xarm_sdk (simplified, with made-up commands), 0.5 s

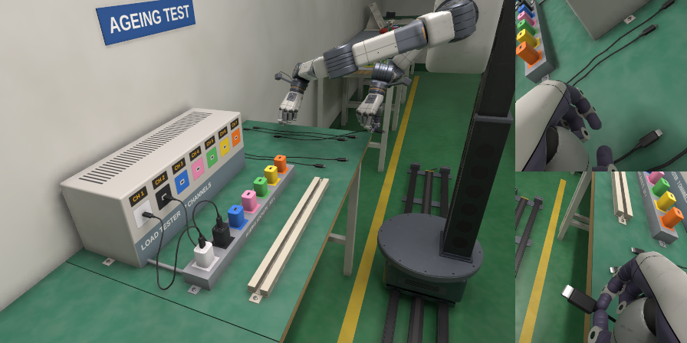R 271 221 78, -11 4 -99, 33 94 0, 0, tips 17 37 106, 19 52 109, 7 45 62, -10 43 56, -22 42 50. L 628 211 64, 12 0 -99, -4 -100 0, 10, tips 17 -29 106, 18 -65 107, 6 -43 75, -10 -41 66, -21 -39 60. Base. Camera 103 1477 608, 41 -77 -49, -90 -43 -7
right.set_servo_cartesian([271.0, 221.3, 77.6, 179.9, -6.9, 160.8])
right.set_gripper_position(0)
right.move_thumb(17.2, 37.4, 106.4)
right.move_index(19.0, 51.6, 108.8)
right.move_middle(6.6, 45.0, 62.3)
right.move_ring(-9.8, 43.3, 55.5)
right.move_little(-22.0, 42.2, 50.4)
left.set_servo_cartesian([627.7, 210.8, 63.7, -179.7, -6.9, -2.6])
left.set_gripper_position(88)
left.move_thumb(17.4, -29.0, 106.4)
left.move_index(17.8, -64.6, 107.5)
left.move_middle(6.5, -43.2, 74.5)
left.move_ring(-9.9, -40.6, 66.2)
left.move_little(-21.2, -39.2, 59.5)
base.move(0.0, 0.0, 0.0)

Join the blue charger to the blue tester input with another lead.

right.set_servo_cartesian([271.4, 221.0, 77.3, 180.0, -6.9, 160.9])
right.move_thumb(19.2, 50.0, 99.9)
right.move_index(22.1, 39.1, 100.3)
right.move_middle(6.6, 45.6, 62.2)
right.move_ring(-9.9, 43.9, 54.9)
right.move_little(-22.2, 42.2, 50.8)
left.set_servo_cartesian([627.7, 209.0, 44.5, -179.8, -7.1, -2.6])
left.set_gripper_position(86)
left.move_thumb(17.3, -29.1, 106.4)
left.move_index(17.9, -65.0, 107.3)
left.move_middle(6.4, -43.9, 74.0)
left.move_ring(-9.9, -40.7, 66.4)
left.move_little(-21.4, -39.4, 58.7)
